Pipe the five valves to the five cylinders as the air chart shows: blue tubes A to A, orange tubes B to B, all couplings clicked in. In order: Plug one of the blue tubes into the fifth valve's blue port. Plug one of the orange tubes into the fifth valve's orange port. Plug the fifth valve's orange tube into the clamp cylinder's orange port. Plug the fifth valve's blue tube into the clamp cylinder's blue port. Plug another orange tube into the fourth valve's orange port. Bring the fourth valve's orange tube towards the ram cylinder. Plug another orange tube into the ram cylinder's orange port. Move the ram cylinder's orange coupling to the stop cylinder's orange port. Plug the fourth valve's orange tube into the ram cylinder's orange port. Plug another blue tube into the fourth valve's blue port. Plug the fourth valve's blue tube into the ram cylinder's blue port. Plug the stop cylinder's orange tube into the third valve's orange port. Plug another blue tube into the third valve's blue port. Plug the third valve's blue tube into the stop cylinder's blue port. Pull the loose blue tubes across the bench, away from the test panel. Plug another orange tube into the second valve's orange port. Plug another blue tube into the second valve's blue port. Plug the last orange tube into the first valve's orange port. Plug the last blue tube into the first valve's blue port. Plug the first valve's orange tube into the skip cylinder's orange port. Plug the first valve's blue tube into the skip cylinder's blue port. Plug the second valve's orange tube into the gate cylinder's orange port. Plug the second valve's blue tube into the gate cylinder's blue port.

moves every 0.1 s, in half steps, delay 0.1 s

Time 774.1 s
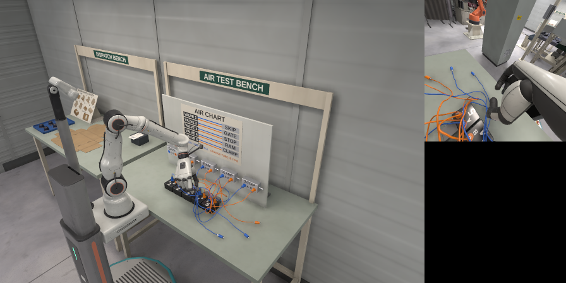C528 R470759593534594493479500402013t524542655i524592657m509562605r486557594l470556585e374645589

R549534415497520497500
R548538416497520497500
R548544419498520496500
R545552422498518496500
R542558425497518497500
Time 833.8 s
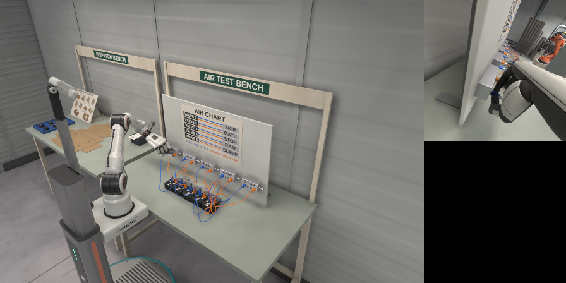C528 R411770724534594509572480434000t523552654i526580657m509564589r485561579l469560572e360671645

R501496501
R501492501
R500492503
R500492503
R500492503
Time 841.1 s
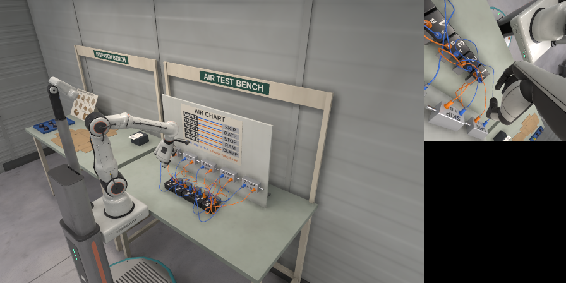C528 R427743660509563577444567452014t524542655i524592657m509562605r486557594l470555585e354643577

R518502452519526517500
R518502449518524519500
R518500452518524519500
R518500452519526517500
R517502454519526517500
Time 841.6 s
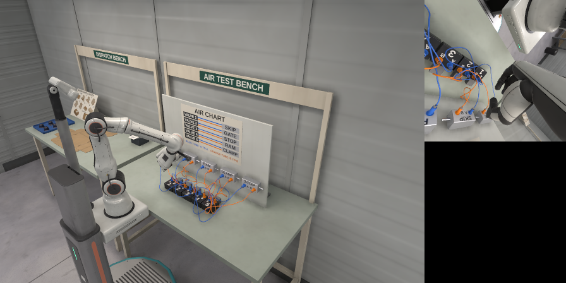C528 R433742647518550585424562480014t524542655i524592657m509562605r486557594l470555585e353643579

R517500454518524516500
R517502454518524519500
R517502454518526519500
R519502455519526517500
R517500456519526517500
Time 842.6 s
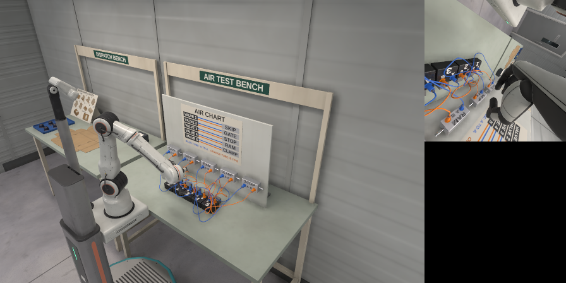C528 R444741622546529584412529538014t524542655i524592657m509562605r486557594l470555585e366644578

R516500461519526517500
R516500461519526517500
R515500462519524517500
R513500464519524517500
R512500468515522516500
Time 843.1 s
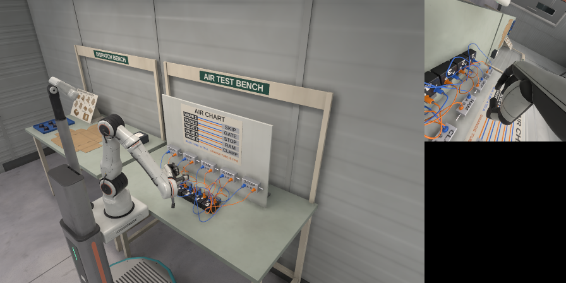C528 R449741611561523576421505561014t524542655i524592657m509562605r486557594l470555585e373645573

R510500474512520513500
R507500483510514509500
R503500487507510507500
R502500491504508504500
hold
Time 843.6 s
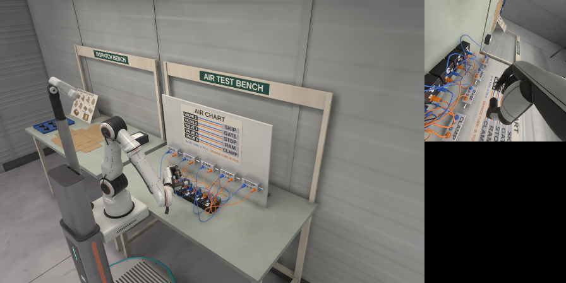C528 R452741604569522569431489572014t524542655i524592657m509562605r486557594l470555585e376646569

R500500500
R500500500500500500500
hold
hold
hold
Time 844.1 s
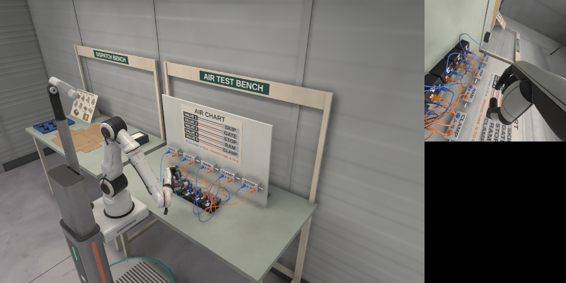C528 R453741603570522567434487574014t524542655i524592657m509562605r486557594l470555585e376646569

hold
R499500504
hold
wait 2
R493486493t499494500i499505500
R486470485t498489503i498511503
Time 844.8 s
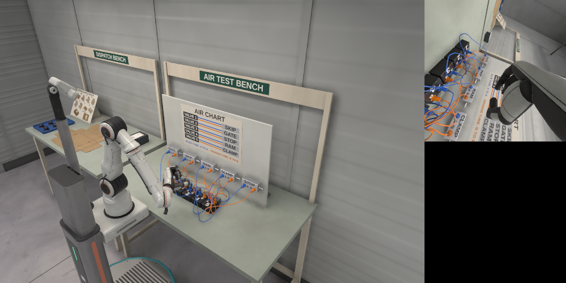C528 R453742603570522567434487574014t524542655i524592657m509562605r486557594l470555585e376646569

R477456474t495485512i497515513
R471448466t497486518i498515520
R464442460t502490517
R461444454t502495509
R459456453t501499504i500501502
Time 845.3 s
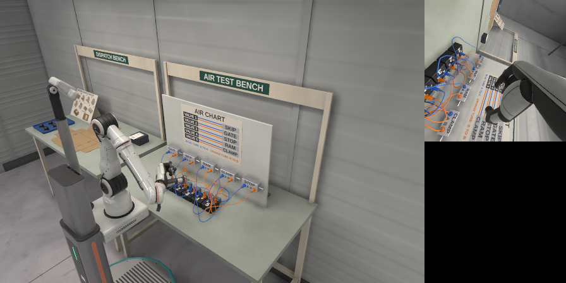C528 R444728594571523567434488574044t522522674i521613677m509562605r486557594l470555585e365644575

R466470459t501500501
R474480469t500499501
R482488478t499498500
R489494488
R495496493
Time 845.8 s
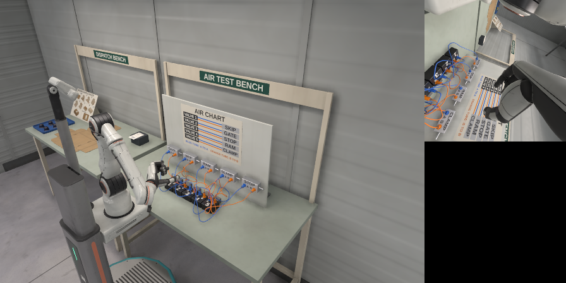C528 R436722585571523567434488574046t522520677i521614678m509562605r486557594l470555585e360643578

hold
R500500500
hold
hold
hold
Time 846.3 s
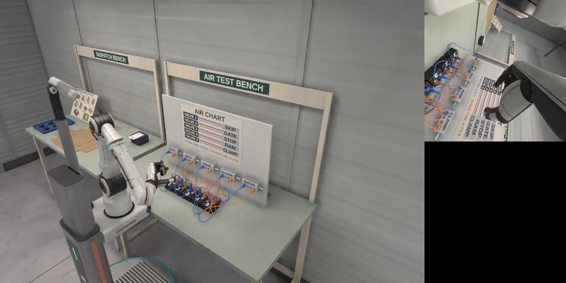C528 R436722584570522567434487574046t522520676i521614678m509562605r486557594l470555585e360643578

hold
hold
hold
hold
hold
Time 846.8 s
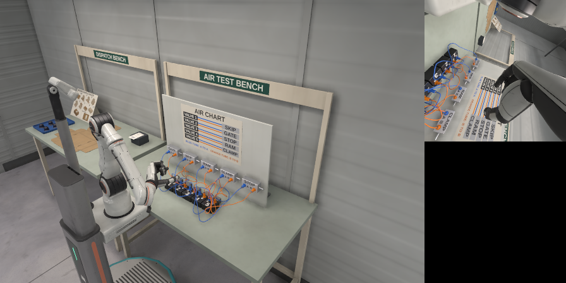C528 R436722584570522567434487574046t522520676i521614678m509562605r486557594l470555585e360643578

done
